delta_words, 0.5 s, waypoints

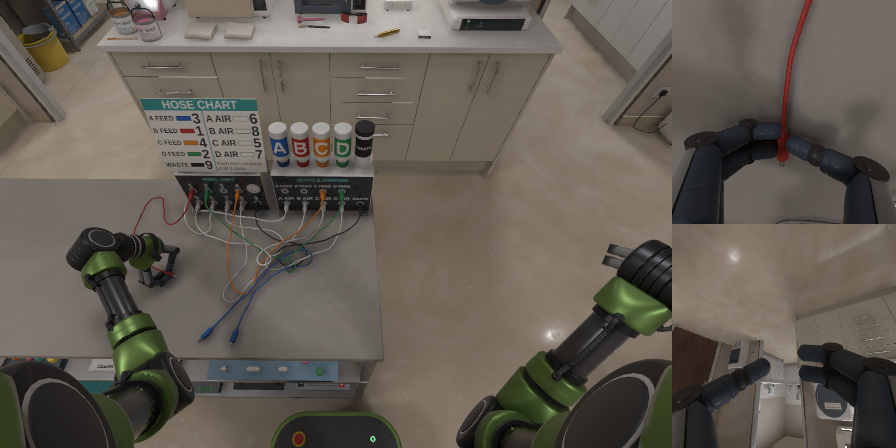R 582 556 308, 32 72 61, -91 6 41, 26, tips 0 -22 130, 12 21 130, -12 21 130. L -467 816 410, 9 100 -4, 42 0 91, 5, tips 0 10 127, 12 -11 129, -12 -12 130. Base. Head 0 54. Camera 1665, 0 81 58, 100 0 0

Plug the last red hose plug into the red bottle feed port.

R left 1 open 1t500500500i500501500m500500500 L right 15 up 61 away 6 cw 10 close 5t500483488i500515492m500516491 B500500500 E501500
